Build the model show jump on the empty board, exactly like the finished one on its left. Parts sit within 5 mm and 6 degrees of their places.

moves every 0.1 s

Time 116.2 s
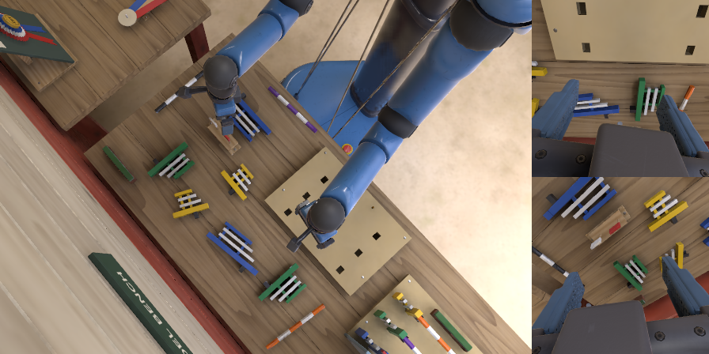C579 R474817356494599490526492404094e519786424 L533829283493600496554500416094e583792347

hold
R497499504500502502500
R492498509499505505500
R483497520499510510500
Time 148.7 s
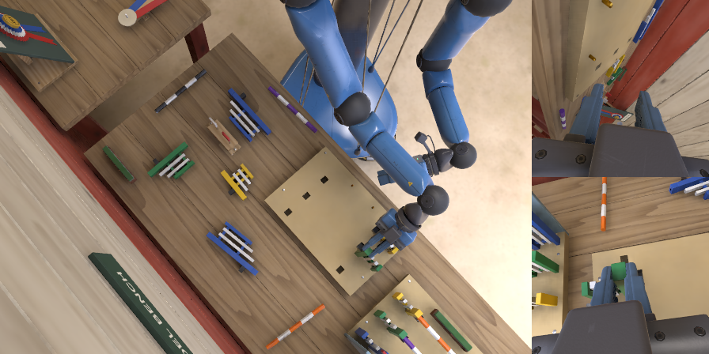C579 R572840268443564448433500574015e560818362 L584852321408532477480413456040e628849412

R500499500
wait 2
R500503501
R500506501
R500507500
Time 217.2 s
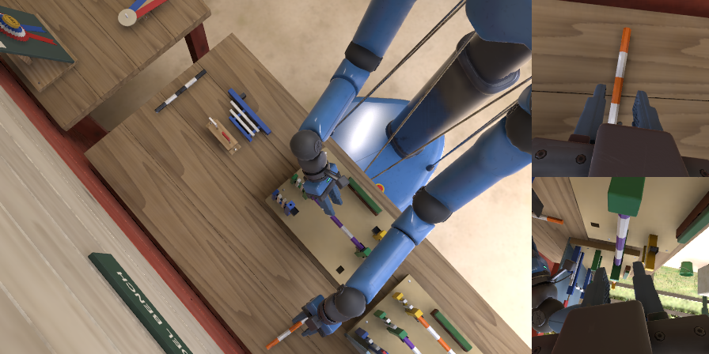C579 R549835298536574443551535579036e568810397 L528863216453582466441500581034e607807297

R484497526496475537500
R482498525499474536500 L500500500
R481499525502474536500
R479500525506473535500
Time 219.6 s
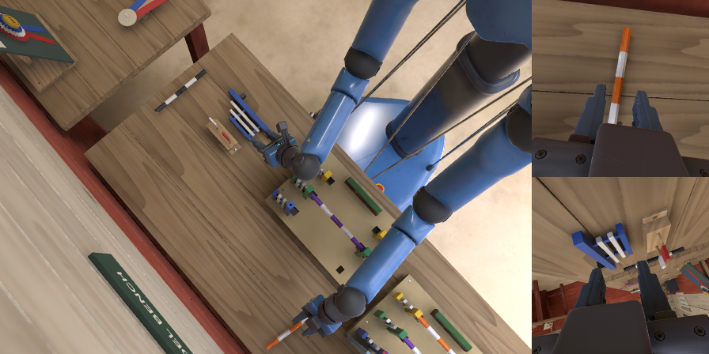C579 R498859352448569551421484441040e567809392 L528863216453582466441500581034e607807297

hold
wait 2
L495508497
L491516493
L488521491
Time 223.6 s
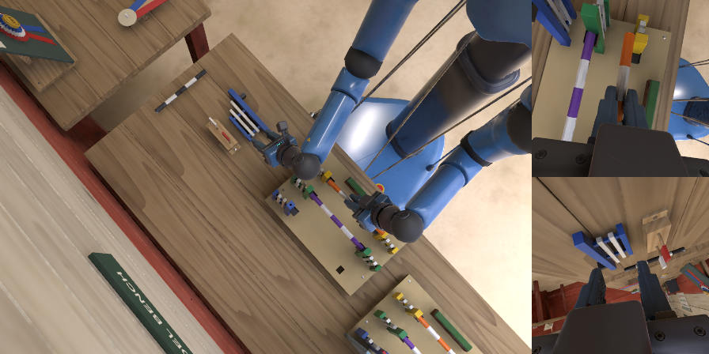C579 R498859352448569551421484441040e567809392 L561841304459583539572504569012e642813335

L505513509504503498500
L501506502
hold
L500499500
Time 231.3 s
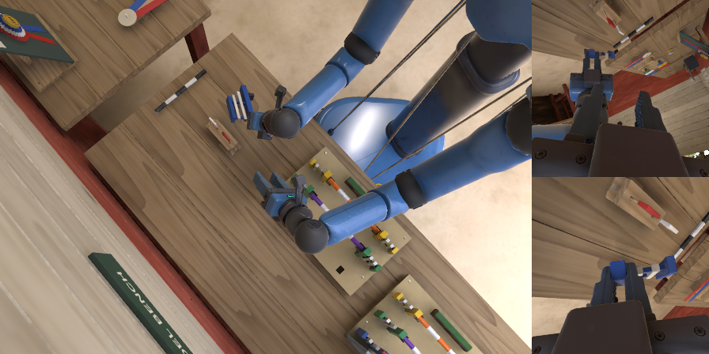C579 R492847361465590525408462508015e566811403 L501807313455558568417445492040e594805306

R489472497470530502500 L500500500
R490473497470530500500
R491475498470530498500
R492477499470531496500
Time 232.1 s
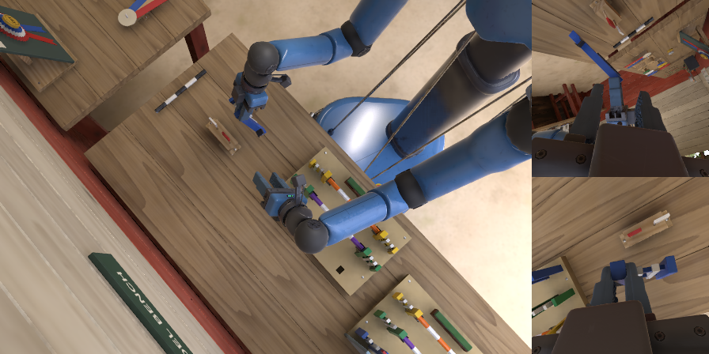C579 R485826360475591466462524589015e563812410 L501807313455559568417445492040e594805306

R499486500471529484500
R501489501472528481500
R501491501473526479500
R502493502473525477500
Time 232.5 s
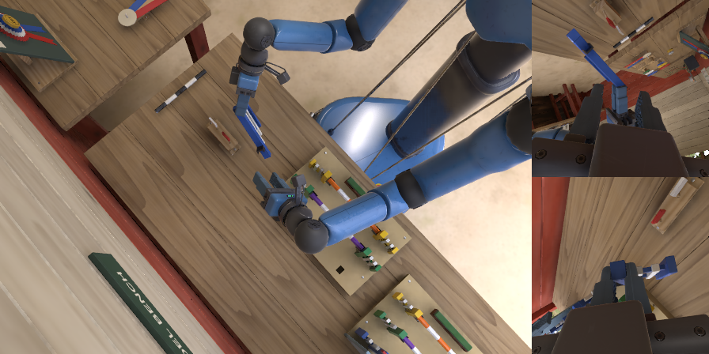C579 R485821360479577439512564576015e566813415 L501807313455559568417445492040e594805306

R503496502473525475500
R504499501474523472500
R504501501475521471500
R504503501477519474500
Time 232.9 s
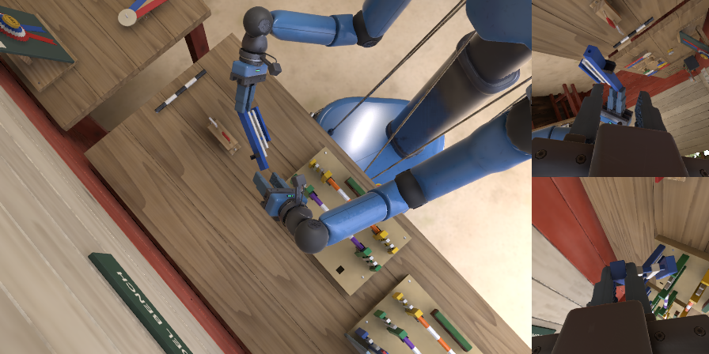C579 R487820361482556419562570535015e572814418 L501807313455559568417445492040e594805306

R503504501481515477500
R502504500487510483500
R501503500493506490500
R501501500497503495500
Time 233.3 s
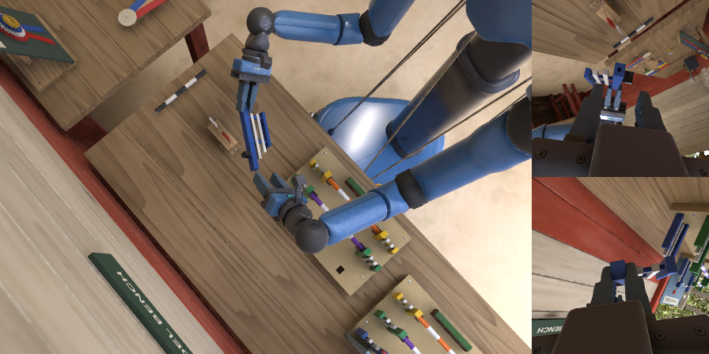C579 R487822361481544412583555509015e576814419 L501807313455559568417445492040e594805306

R501500500
hold
hold
L496505507
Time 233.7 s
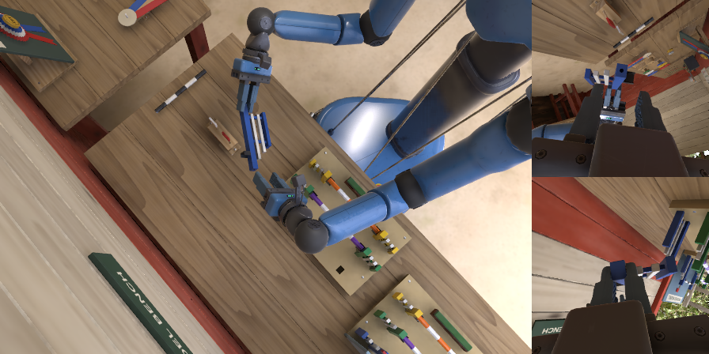C579 R488822361481543412584554508015e577814419 L501808313455559568417445492040e594805306

L491512514
L489516518
R500499500499500500500 L489516519
L490514517
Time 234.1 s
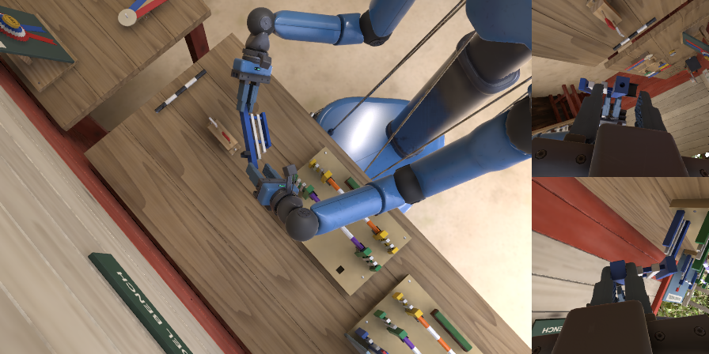C579 R488822361481543412584554508015e577814419 L496814321456559568416446492040e593805309

L492511513500500500460
L495506507
L498502503
L500501501
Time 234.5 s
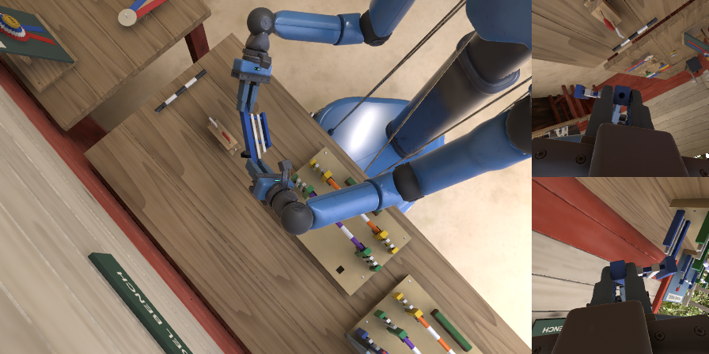C579 R488822361481543412584554508015e577814419 L494817324455559568416446492016e593805310

hold
hold
L500500501
hold
hold
R500500500500500500525
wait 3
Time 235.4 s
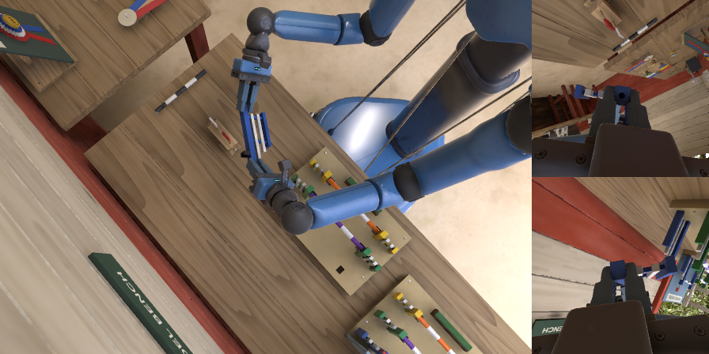C579 R487822361481543412584554508020e577814419 L494817324455558568416446492015e593805310

hold
hold
R501499500
R501497504
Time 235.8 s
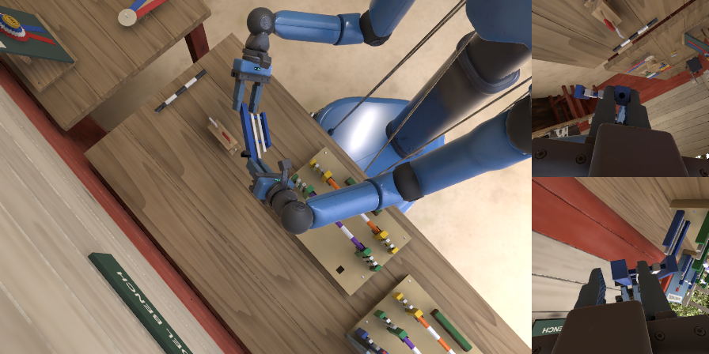C579 R488822361481543412584554508040e577814419 L494817324456559568416446492015e593805310

R502496508
R504493515
R504490523501499502500
R498494533504498508500
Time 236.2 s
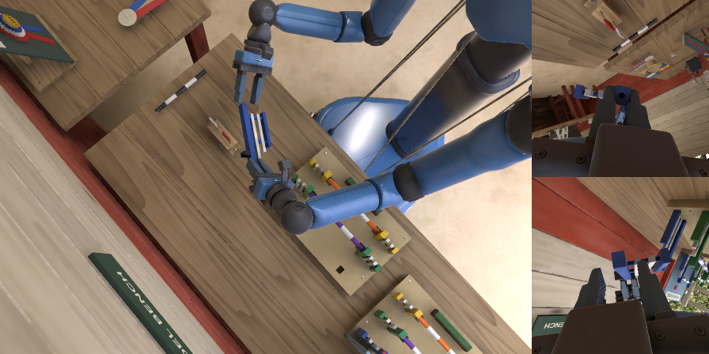C579 R489819367481543412583555509040e577814420 L494817324455559568416446492015e593805310

R489502539509496516494 L500499499
R478515535515493525500 L497500494497499503500
R468527526520489531500 L493500488492498508500
R464533521523486533500 L493500477485497515500
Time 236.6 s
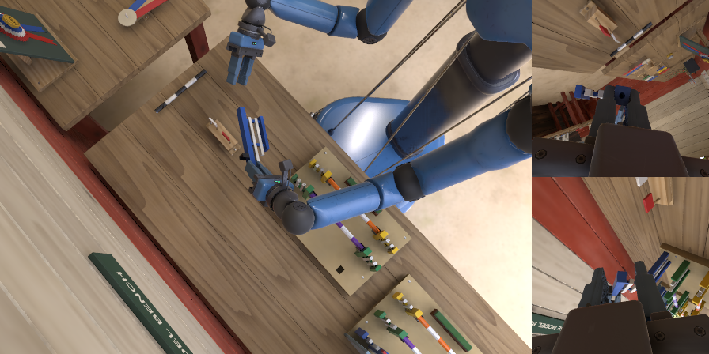C579 R480825382473552419558576530034e573814421 L493817322451560563420441494015e593805310

R464534519525485532500 L497499468478496520500
R466534518527483531500 L507498462472497522500
R467533518528481529500 L516497460469498520500
R467532517529479527500 L525498460468499516500
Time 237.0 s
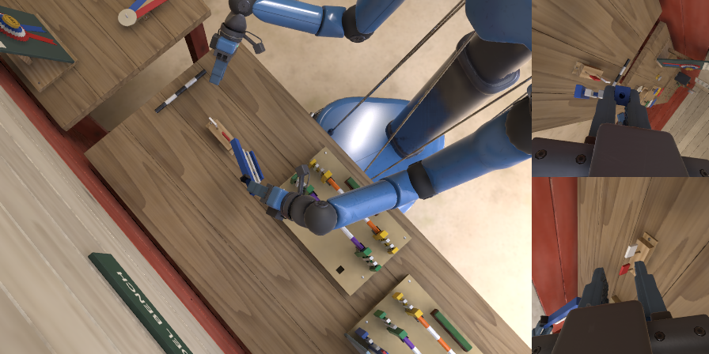C579 R464840390464566434507573568034e564812421 L495817306430562536441422520015e605810313

R466532516529477526500 L530499462469499511500
R466533516530475524500 L533500465472500507500
R467533516530474522500 L534500468474500503500
R470529514527475518500 L536501469476500500500
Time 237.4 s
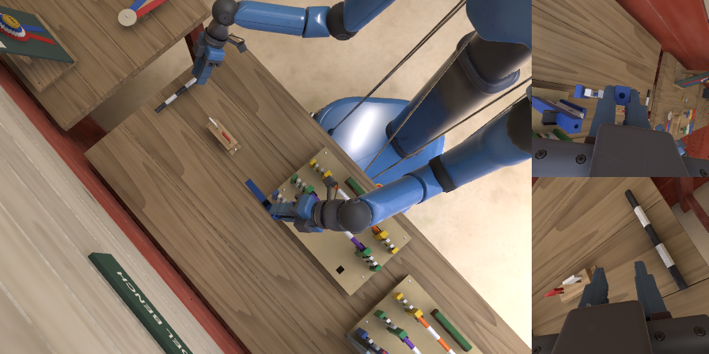C579 R449854397460577450457532584034e553810421 L510816290423564507449432553015e620813318

R474525513524479515500 L538502469477500497500
R481517509517485510500 L540503469479499495500
R489510505510490506500 L542503469480498493500
R495504502505495503500 L547504467481498490500
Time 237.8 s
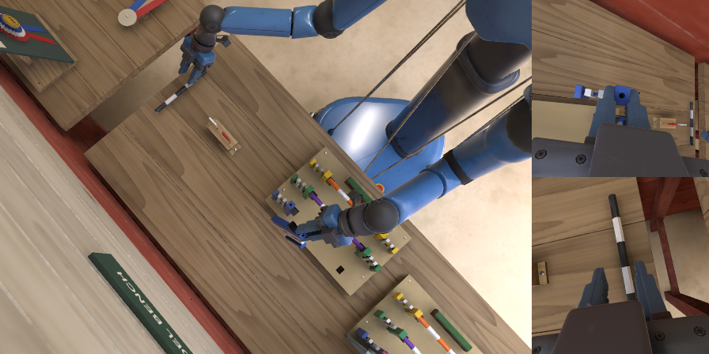C579 R440863401458581460433502575034e545807421 L527817277428568485445457572015e630814323

R499501500502499501500 L551507465482498487500
R501500500 L552510464484497484500
L550512465487496483500
L541515471492496484500
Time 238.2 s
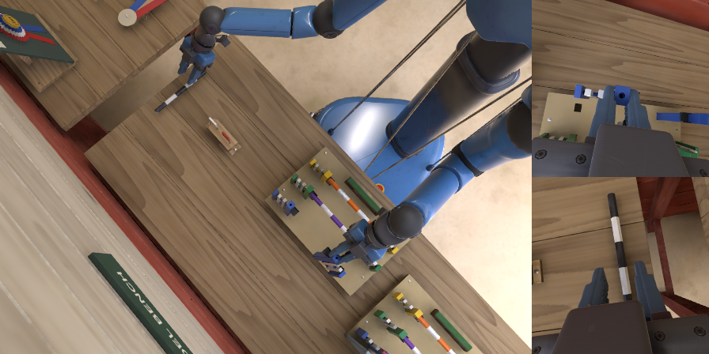C579 R440863401457582461433500574034e545807421 L550821262445576465436489576015e636814328

L530516479496497487500
L517514489499498492500
L507511496501499496500
L502505499501499498500
